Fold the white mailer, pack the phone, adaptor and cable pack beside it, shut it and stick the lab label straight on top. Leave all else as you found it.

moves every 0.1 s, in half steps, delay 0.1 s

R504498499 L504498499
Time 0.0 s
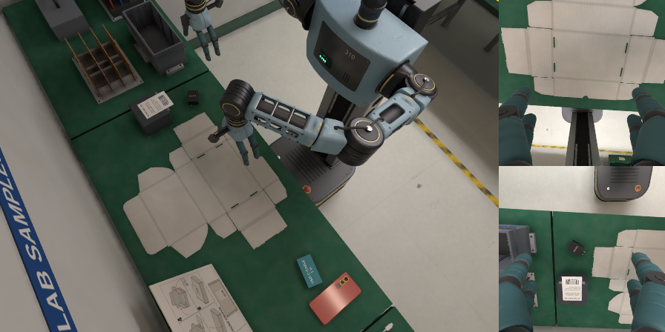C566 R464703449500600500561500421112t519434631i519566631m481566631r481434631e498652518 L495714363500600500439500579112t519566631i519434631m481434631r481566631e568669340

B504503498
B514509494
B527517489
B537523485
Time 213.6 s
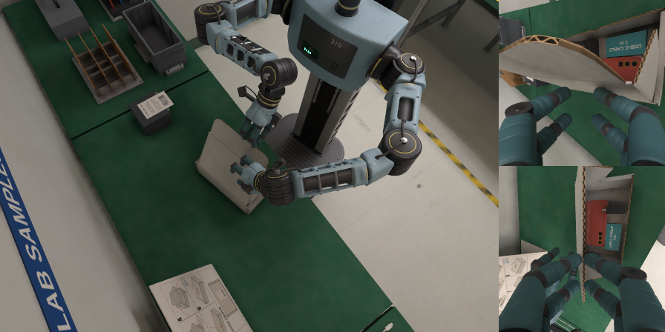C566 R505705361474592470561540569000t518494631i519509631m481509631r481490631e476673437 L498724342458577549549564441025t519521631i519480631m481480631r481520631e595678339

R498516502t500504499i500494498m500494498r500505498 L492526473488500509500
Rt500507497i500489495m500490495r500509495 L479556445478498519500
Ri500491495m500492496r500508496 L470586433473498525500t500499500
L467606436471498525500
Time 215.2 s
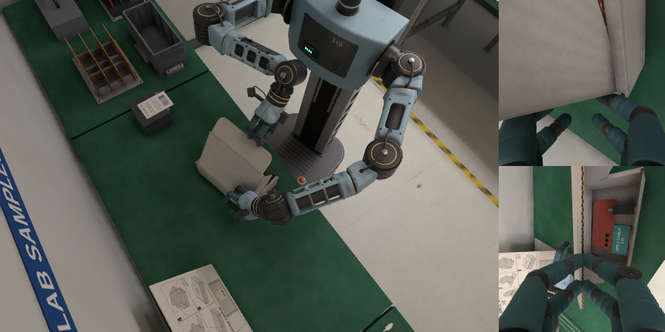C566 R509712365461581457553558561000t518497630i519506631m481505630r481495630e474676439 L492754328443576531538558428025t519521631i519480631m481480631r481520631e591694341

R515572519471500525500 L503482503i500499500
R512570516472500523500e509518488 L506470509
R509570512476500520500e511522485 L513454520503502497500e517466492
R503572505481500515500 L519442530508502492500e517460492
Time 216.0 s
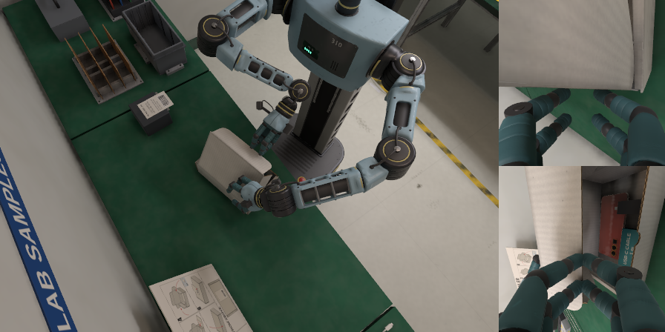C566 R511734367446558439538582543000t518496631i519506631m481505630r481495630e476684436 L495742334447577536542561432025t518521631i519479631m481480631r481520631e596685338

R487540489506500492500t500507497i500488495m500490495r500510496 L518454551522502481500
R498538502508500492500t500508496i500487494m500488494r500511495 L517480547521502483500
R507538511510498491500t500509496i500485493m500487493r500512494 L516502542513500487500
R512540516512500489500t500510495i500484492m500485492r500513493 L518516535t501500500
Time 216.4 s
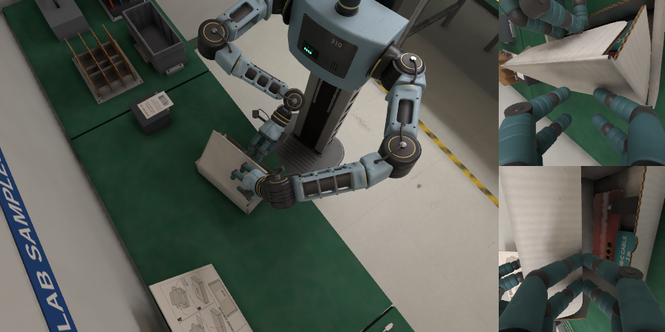C566 R509742365448561441541579546000t518496631i519507631m481506631r481495630e476687436 L499733341456577546548564440025t518521631i519479631m481480631r481520631e596681338

R512542518514500489500i500483491m500484491r500514492 L519524529503500497500
R514540517514500489500t500511495i500482491m500483491r500515492 L520530526
R511528514t500512494i500481490m500482490r500516491 L517532521
R509514510505500495500i500480488m500481489r500517490 L512534516t501501501
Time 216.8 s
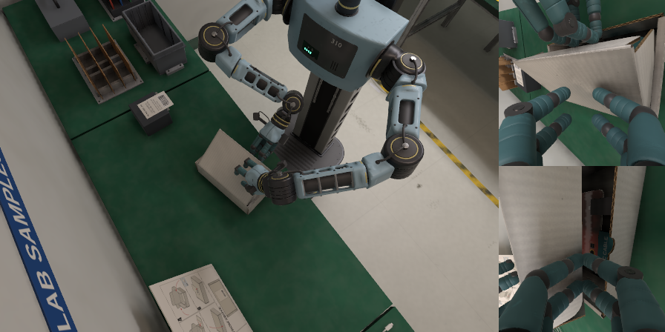C566 R511749367452568446545573552000t518496630i519507631m481506631r481495630e476690436 L502736346458577548550564442024t518520631i519479631m481480631r481520631e598682338

R506502509t500513493i500478488m500479489r500519490 L509532514
R507494513t500514492i500477487m500478487r500520489 L509530514t501503501
R515482521t500515492i500476486m500477486r500521488 L510528516
R521468530i500475485m500476485r500521487 L512528518t501504501
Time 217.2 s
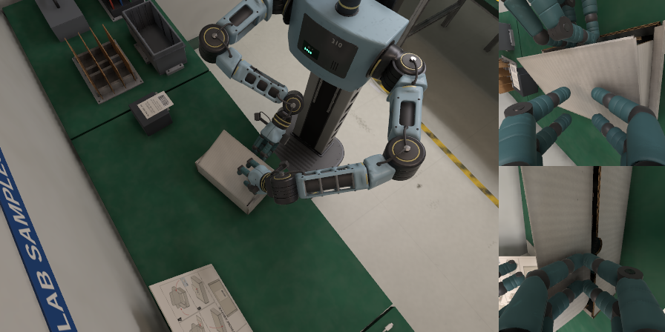C566 R513751369453571447547571553000t518497630i519507631m481506631r481496630e476691437 L504741348458577549550564442023t519518631i519479631m481480631r481520631e600683337

R517452529t500516491i500474484m500475484r500522486 L517530523
R507442523i500473484m500474484r500524485 L522532526t501504501
R494436512t500518490i500472483m500473483r500525484 L525534529t501504501
R487438505t500518489i500471481m500472482r500526483 L523538530t500505501
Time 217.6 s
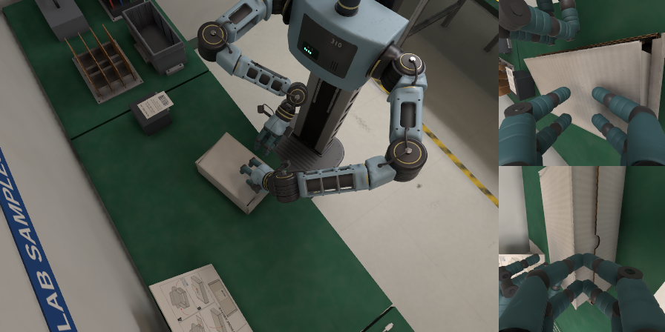C566 R515744373453571447547571553000t518497630i519507631m481506631r481496630e475689437 L506746351458577549550564442024t519519631i519479631m481480631r481520631e602685337

R486454503t500519489m500471481r500527482 L517534523
R492474502t501520488i500469479m500470480r500528481 L512528516
Rt501517489i500472481m500473482r500525483
Rt500511494i500481489m500482489r500516490
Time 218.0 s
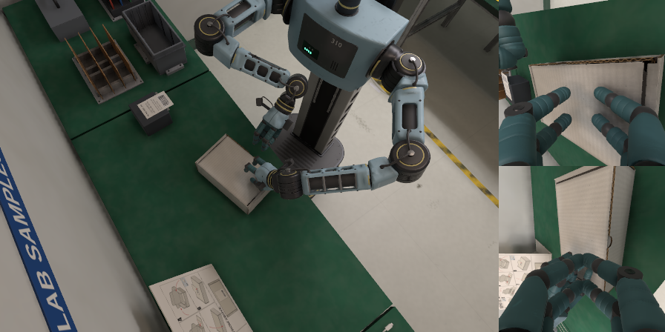C566 R513736373453571447547571553000t518497630i519507631m481506631r481496630e473685439 L509751354458577549550564442026t519521631i519479631m481480631r481520631e605687337

Rt500504497i500491495m500492495r500506496 L503506503t500503501
Rt500500499i500498498m500499498r500500499
Rt500500499r500500499 Lr500503501
hold
R497500507 L499484504
R491500512 L499446504r500504501
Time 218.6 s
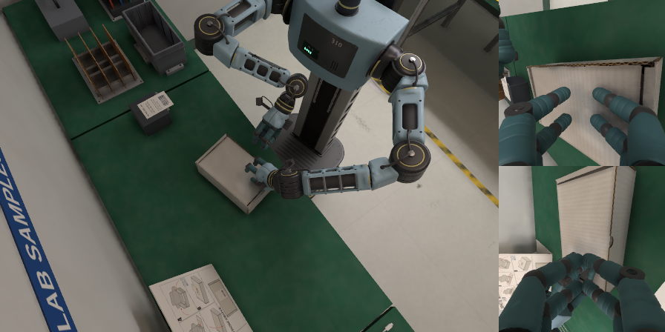C566 R513736373453571447547571553000t518494630i519508630m481507630r481493630e473685439 L509752355458577549550564442024t519520631i519479631m481480631r481518630e605687337

R487498515 L504422499
L511422495t500499500r500501500
R496498509 L515446493t500497499r500499500
L511472495
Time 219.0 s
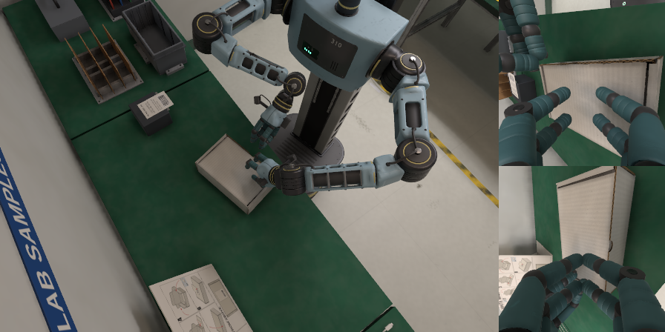C566 R512736375453571447547571553000t518494630i519508630m481507630r481493630e472684441 L510742354458577548550564442028t519523632i519479631m481480631r481522631e608683336

Rt500498501i500500501m500501501r500499501 L505488497
Rm500500501
Rt500499501m500500501r500500501
Ri500498500m500498500r500502500
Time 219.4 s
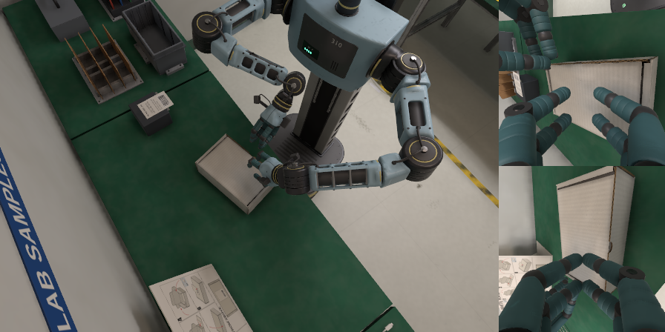C566 R511736375453571447547571553000t518493631i519508631m481508631r481492630e471684441 L511739353458577549550564442025t519521631i519479631m481480631r481521631e609682336

Rt500502498i500494497m500495497r500505497
Rt500514492i500477486m500478487r500522487
Rt500524484i500465472m500465473r500534474
Rt500518489i500472480m500472481r500527481 L499498504
Rt500511493i500481488m500481488r500518488
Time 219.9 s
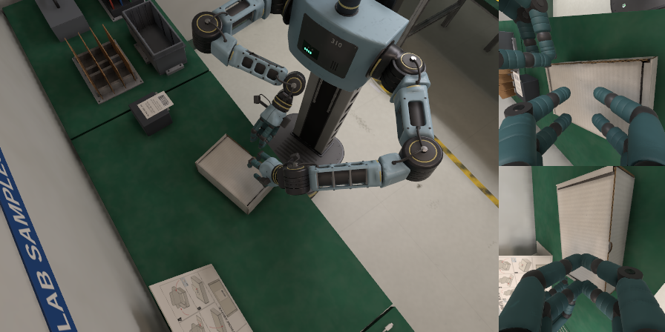C566 R511736375453571447547571553000t518495629i519505629m481505629r481495629e471684441 L511739353458577549550564442025t519521631i519479631m481480631r481521631e609682336

Rt500505497i500490494m500491494r500509494
Rt500498501i500501500m500501500r500499500
Rt500498501i500502500m500501500r500498500
Rm500501500
B500499499
Rt500510494i500484491m500484491r500516491 B497495489
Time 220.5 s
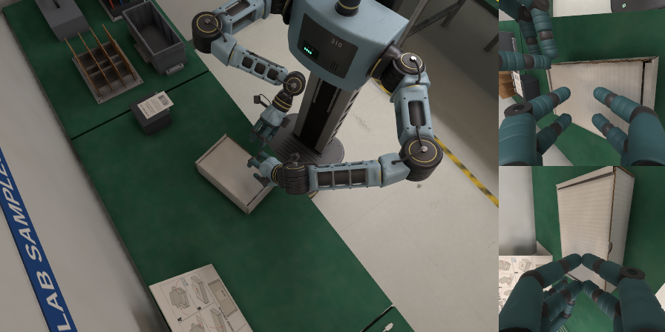C566 R511736375453571447547571553000t518492630i519507630m481507630r481492629e471684441 L511739353458577549550564442025t519521631i519479631m481480631r481521631e609681336

Rt500521487i500469478m500470478r500530479 B493487472
Rt500522484i500467473m500468473r500533474 B489479456
Rt500515490i500476482m500476482r500524483 B486474447
Rt500509495i500484490m500484490r500516490 B486474447
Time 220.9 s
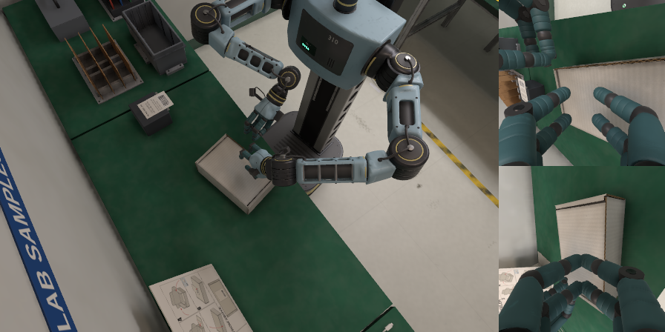C566 R504736385449571451550571550000t518495628i519504628m481505628r481495628e468684455 L502739364462576552545565439025t519521631i519479631m481480631r481521631e598681340

Rt500502499i500493496m500494496r500507496 B489479457
Rt500496502i500503501m500503501r500497501 B493488474
Rt500496502i500504501m500504501r500496501
hold
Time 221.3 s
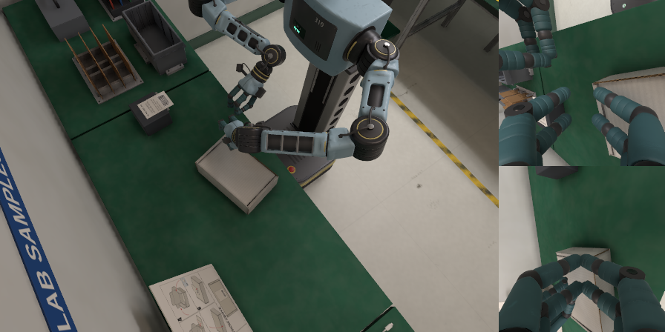C566 R491736408444571457557571542000t518492628i519505628m481506628r481494628e466684479 L487739387469577556537564432025t519521631i519479631m481480631r481521631e579681348

Rt500503499i500496498m500495498r500504498
Rt500516492i500478487m500478487r500522487
Rt500525484i500466473m500465473r500534474
Rm500468474
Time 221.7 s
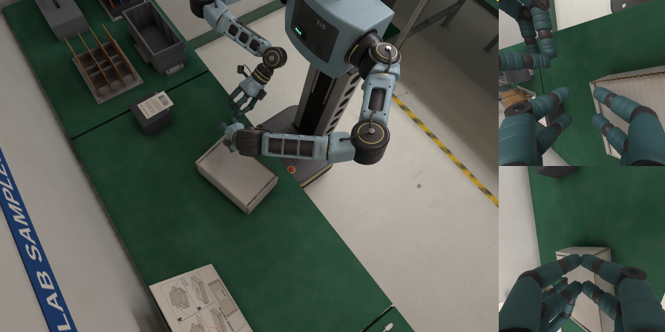C566 R492736406443571458557571543000t518493628i519504627m481506628r481494627e466684479 L487739385469576556537564433025t519521631i519479631m481480631r481521631e579681348

Rt500516490i500476483m500476483r500524483
R502500500t500510495i500485490m500484490r500516490
Rt500504498i500493496m500493496r500507496
Rt500497501i500503501m500502501r500497501
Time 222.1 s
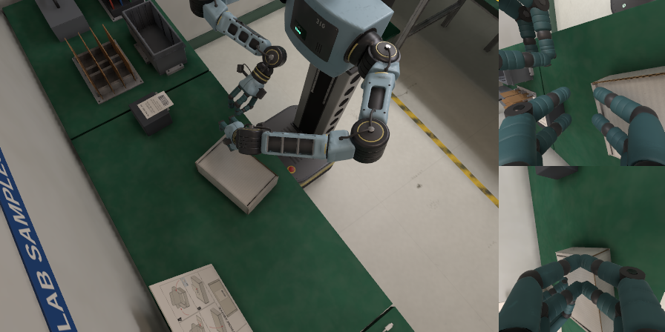C566 R492736406443571458556571543000t518494628i519504627m481505627r481495627e466684479 L487739385469577556537564433025t519521631i519479631m481480631r481521631e579681348

Rt500496502i500505502m500504502r500495502
hold
Rt500503499i500496499m500497498r500503498
R499500504t500512494i500483491m500484491r500517491 L502498500498502500500t500497500i500503500m500502500r500497500
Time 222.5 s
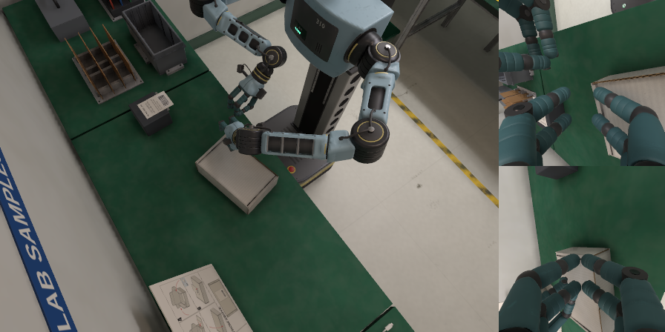C566 R492736406443571458557571543002t518490629i519508628m481508629r481491629e466684479 L487739385469577556537564433025t519521631i519479631m481480631r481521631e579681348

R474506520497500505500t500508496i500488494m500488494r500512494 L513494475481514506500t500496499i500507498m500507498r500493498
R440516544494500510500t500494501i500505501m500505501r500496501 L527488440460532513500t500498500i500502500m500502500r500498500
R414524563491500512500t500484503i500518504m500518504r500483504 L540484413442546517500t500495499i500508498m500508498r500492498
R402526574489500513500t500483503i500520504m500520504r500481504 L545482401435552519500t500500501i500499501m500499501r500502501
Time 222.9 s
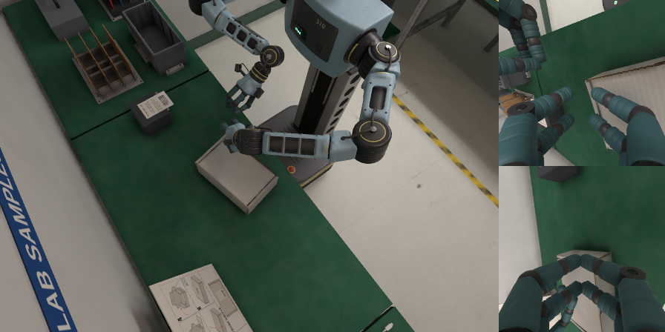C566 R488737409442569457555572542000t518492628i519505627m481506628r481493627e464684483 L489738381470580551530559425018t519518630i519483630m481483630r481517630e581680348

R398528577489500515500t500489502i500515503m500515503r500485503 L546480397430556516500m500498501
R397528577489502515500i500507501m500506501r500493501 L548480395429558514500
R398528575489502515500i500502500m500501500r500499500 L547480393430560508500r500502500
R398528575488502517500t500501500 L549482390429562504500
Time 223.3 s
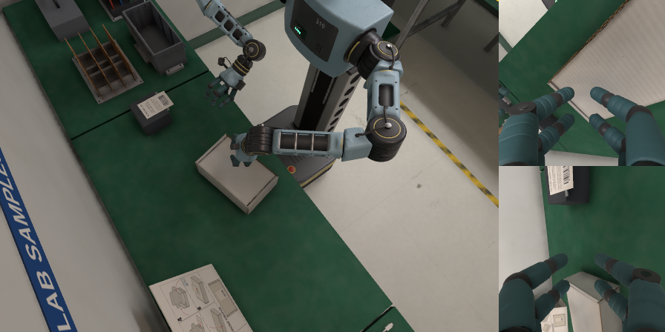C566 R471742420437561452549579537030t518476631i519523631m481524631r481476631e459685502 L496736364473592527498528404018t519517631i519483631m481483631r481517631e588675347

R398528575488500517500i500499500m500499500r500501500 L549482392430564498500
R396530575489500517500r500502500 L547482393431564493500e531480501
R398530577489500515500t500501500m500499500 L548482395432562491500e531482501
R398530575489500515500i500499500m500499500e532520604 L548484397432560489500e535488500
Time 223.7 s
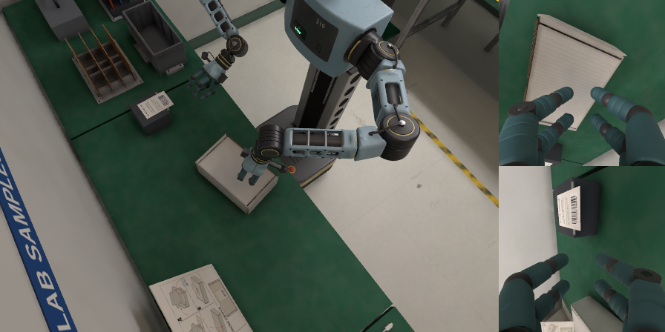C566 R453746432431552449541586531029t518477631i519523631m481523631r481477631e460686523 L504733345476597499463490408019t519518631i519482631m481482631r481518631e594673347

R417532552491500512500t500501500m500499500 L538488422449546491500e531494501
R441538522 L522492454
R460542495t500501500i500499500m500499500r500501500 L510496481487512497500
R467542483m500499500
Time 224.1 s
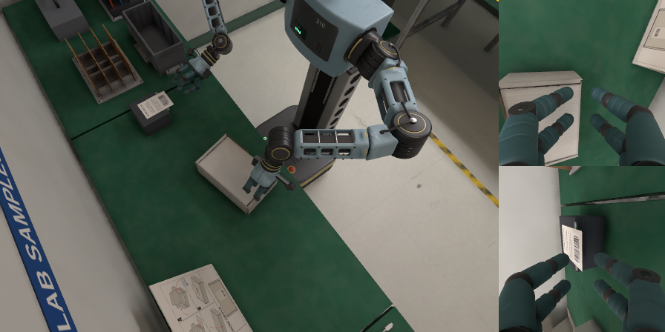C566 R439752441428544446535590526028t518478631i519522631m481522631r481478631e464689536 L510731330477594476439467428019t519518631i519482631m481482631r481518631e599671347

R478532485
hold
hold
hold
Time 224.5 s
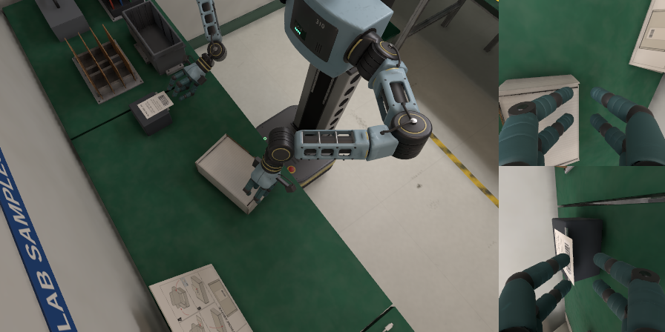C566 R434758439428543446535590526026t518479631i519521631m481521631r481479631e463692532 L510731329477594475438466430019t519518631i519482631m481482631r481518631e599671347

hold
hold
R492496492
R482494484
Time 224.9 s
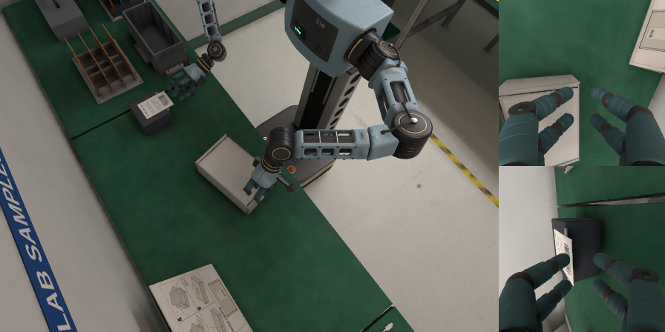C566 R434758439428543446535590526026t518479631i519521631m481521631r481479631e463692532 L511731329477594475438466430019t519518631i519482631m481482631r481518631e599671347

R476494477
R472494476
R470496476
R470496478
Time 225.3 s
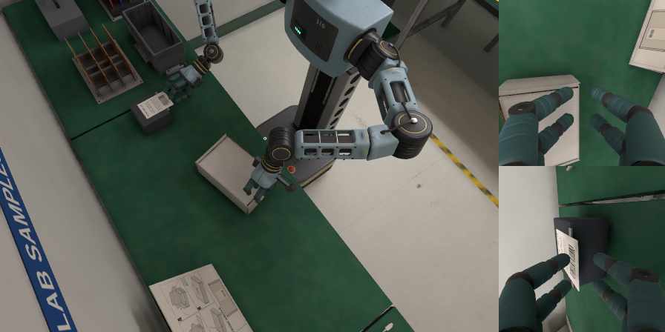C566 R430757435428543446535590526026t518479631i519521631m481521631r481479631e462692529 L511731329477594475438466430019t519518631i519482631m481482631r481518631e599671347

R480498486
hold
hold
hold
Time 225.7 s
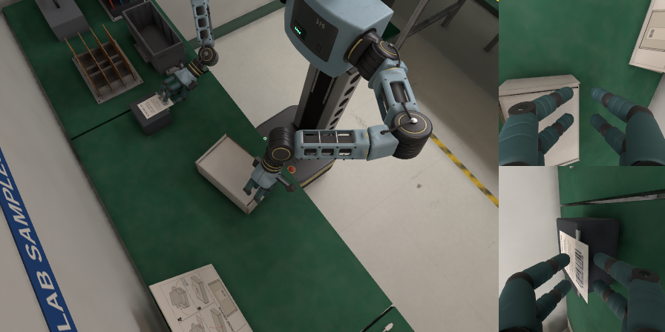C566 R426757432428543446535590526026t518479631i519521631m481521631r481479631e461692526 L511731329477594475438466430019t519518631i519482631m481482631r481518631e599671347

Rt500505500i500495500m500495500r500505500
hold
Rt500505500i500495500m500495500r500505500
Rt500505500i500495500m500495500r500505500
Rt500505500i500495500m500495500r500505500
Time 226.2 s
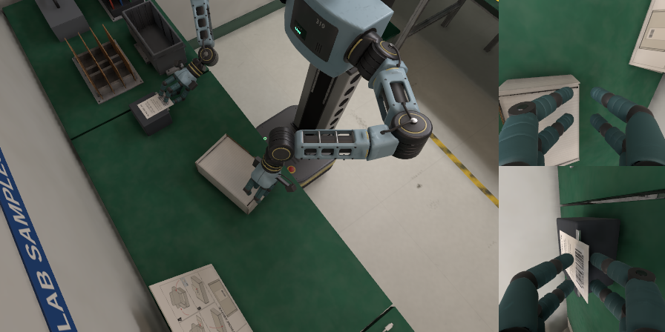C566 R426757432428543446535590526017t518484631i519517631m481517631r481483631e461692526 L511731329477594475438466430019t519518631i519482631m481482631r481518631e599671347

Rt500505500i500495500m500495500r500505500
Rt500505500i500495500m500495500r500505500
Rt500505500i500495500m500495500r500505500
Rt500505500i500495500m500495500r500505500
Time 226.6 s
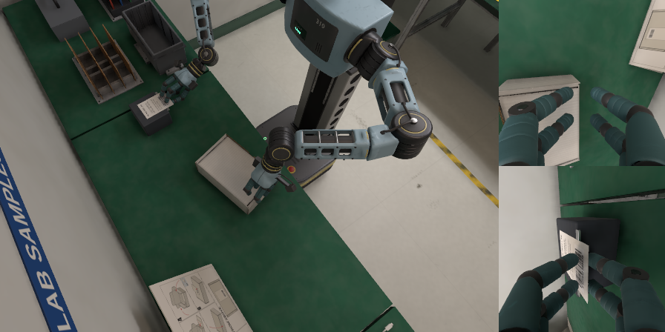C566 R426757432428543446535590526006t518490631i519511631m481512631r481489631e461692526 L511731329477594475438466430019t519518631i519482631m481482631r481518631e599671347

Rt500505500i500495500m500495500r500505500
Rt500501499i500499499m500499499r500501499
Rt500511493i500482490m500483490r500516491
Rt500522486i500468478m500468478r500531479
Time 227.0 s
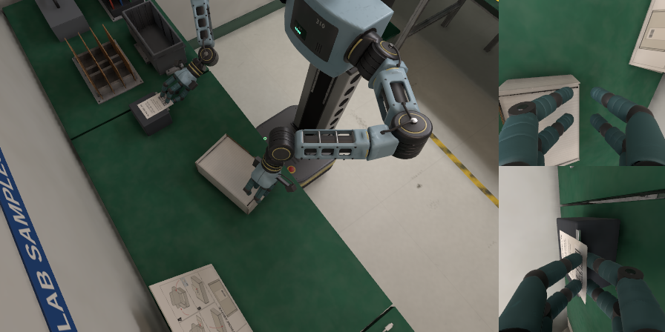C566 R427757432428543446535590526000t518493632i519508632m481508632r481492631e461692526 L511731329477594475438466430019t519518631i519482631m481482631r481518631e599671347

Rt500528480i500461467m500461467r500538468
R503498503t500527482i500462469m500462469
R505490503i500463469m500463469r500536470
R507476505
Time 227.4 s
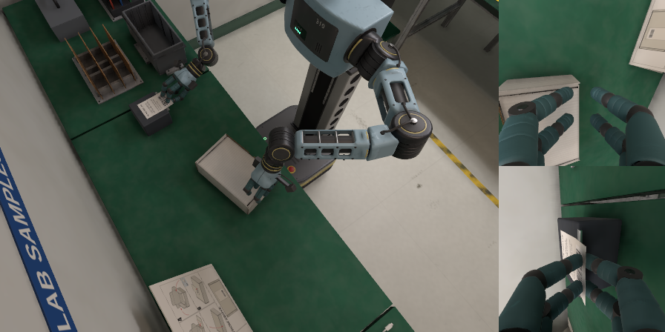C566 R426756432428543446535590526000t518495629i519505630m481505630r481495629e461691526 L511731329477594475438466430019t519518631i519482631m481482631r481518631e599671347

R510452506
R512432508e503466524
R510418506e504464519
R512418499e502460518
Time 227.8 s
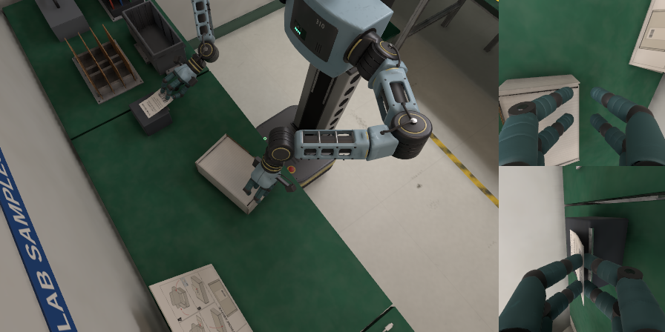C566 R427750433428543446535590526000t518495629i519505630m481505630r481495629e462689529 L511731329477594475438466430019t519518631i519482631m481482631r481518631e600671347

R527424484e500468500
R547432465500498500500
R570452439500494500500
R585474421500492500500
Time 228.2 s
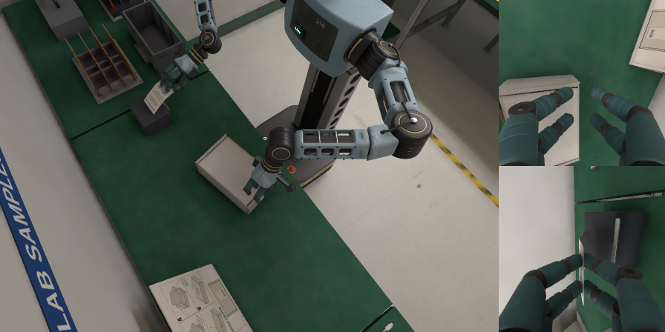C566 R431738431428544446535590526000t518495629i519505630m481505630r481495629e462683530 L511731329477594475438466430019t519518631i519482631m481482631r481518631e599671347

R593490411500492500500
R596496406500492500500
R598500406500492500500e495502380
R599500406500490500500
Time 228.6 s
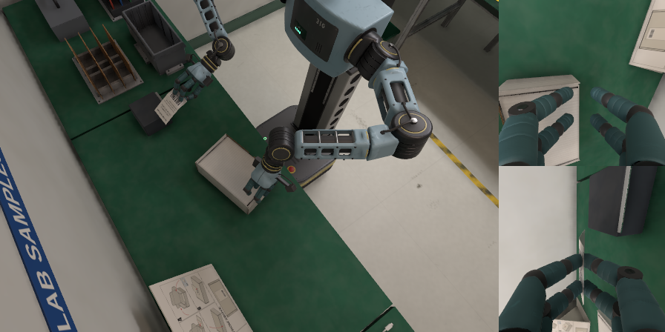C566 R445734417430544443534590528000t518495629i519505630m481505630r481495629e459683515 L511731329477594475438466430019t519518631i519482631m481482631r481518631e599671347

R599500406500490500500
R599498406500490500500
R599498406498490500500 L500498502
R599498406498490498500
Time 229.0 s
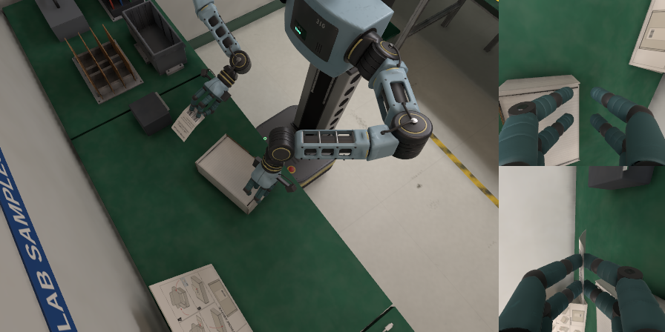C566 R461735400433544440532590530000t518495629i519505630m481505630r481495629e460684494 L511731329477594475438466430019t519518631i519482631m481482631r481518631e599671347

R598498408498490498500
R598500408500490500500
R598500408500490500500
R598500408500490500500e568512404
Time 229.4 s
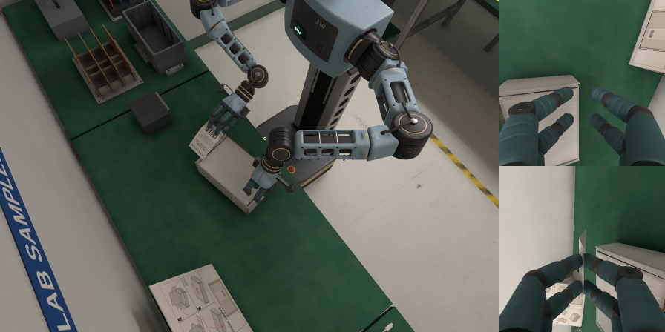C566 R477735384436544437531590531000t518495629i519505630m481505630r481495629e468687476 L511731329477594475438466430019t519518631i519482631m481482631r481518631e599671347

R598498408498490500500
R591498414498492500500
R566498440
R536498469
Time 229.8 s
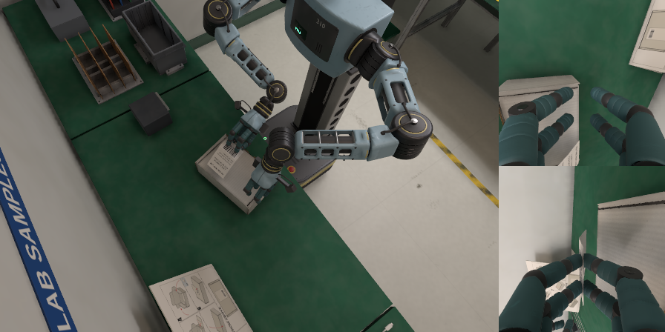C566 R494735368439544434529590533000t518495629i519505630m481505630r481495629e480690461 L511731329477594475438466430019t519518631i519482631m481482631r481518631e599671347

hold
hold
R498498502500498500500
hold
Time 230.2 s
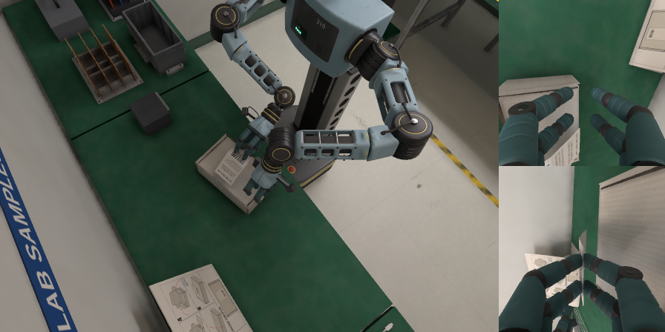C566 R498735364440544433529590533000t518495629i519505630m481505630r481495629e484690457 L511731329477594475438466430019t519518631i519482631m481482631r481518631e599671347

hold
Rt500525483i500463468
hold
hold
R499498504
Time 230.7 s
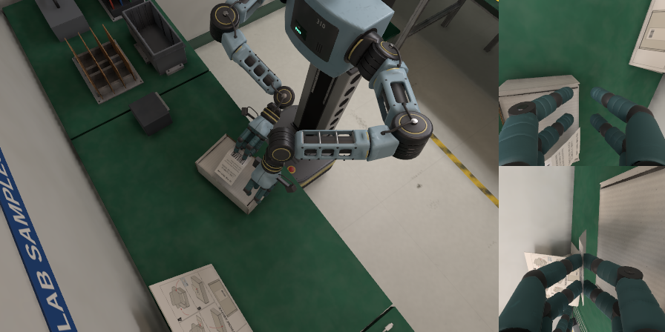C566 R498735364440544433529590533000t518495629i519505630m481505630r481495629e483690457 L511731329477594475438466430019t519518631i519482631m481482631r481518631e599671347

hold
R499498504
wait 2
R501514504 L470510521
R503528503500502500500 L439520540
R505540505 L416530556
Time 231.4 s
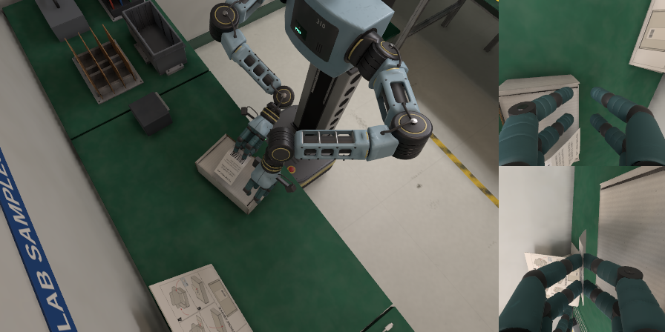C566 R498735364440544433529590533000t518495629i519505630m481505630r481495629e483691458 L510732330477594475438466430019t519518631i519482631m481482631r481518631e598671347

R506544507500502498500 L408532562
R509544510502502498500 L406534563
R511542514 L409536562
R511542514503500497500 L428546553498500502500
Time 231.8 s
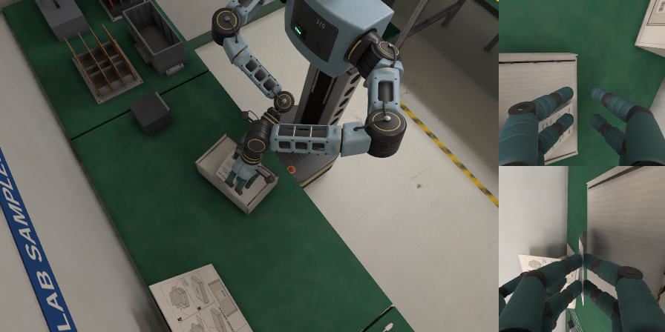C566 R499742364440544434530590533000t518495629i519505630m481505630r481495629e485694457 L495737339478594475437467429019t519518631i519482631m481482631r481518631e583671349

R511540514 L451558544
R509528510503500497500 L470562531
L481560525
L491550516e477520507
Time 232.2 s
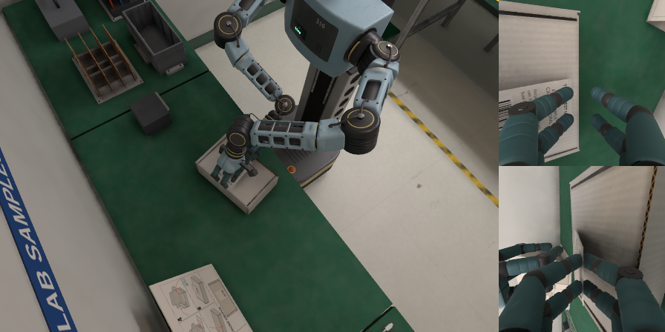C566 R500749366440546434531589534000t518495629i519505630m481505630r481495629e486698457 L485746346478594474438466430019t519518631i519482631m481482631r481518631e571675352

L496538509e485514506
L499524506e491506504
hold
Li500498501
